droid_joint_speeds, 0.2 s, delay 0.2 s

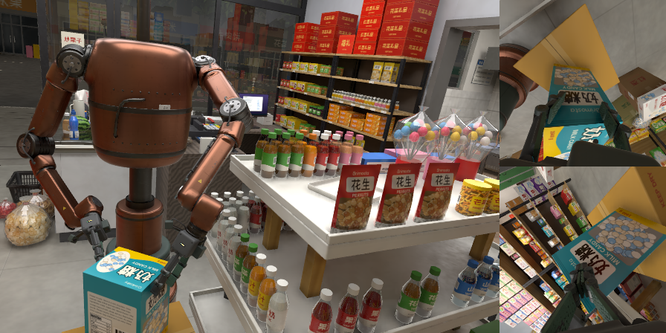R joints -11 26 -42 80 -104 -30 61, 446 -169 913, 94 13 -31, -33 30 -90, 0. L joints 71 20 -108 58 124 -32 76, 611 4 919, 0 -45 -89, 71 -63 32, 80. Torso joints 690. Camera 1469 -173 1585, -86 41 -30, 40 91 12

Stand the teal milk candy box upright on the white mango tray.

[-0.02, -0.03, 0.03, 0.03, 0.01, 0.03, -0.06, 1.00, 0.05, 0.02, -0.06, 0.11, -0.02, 0.07, 0.10, 0.42, 0.000]
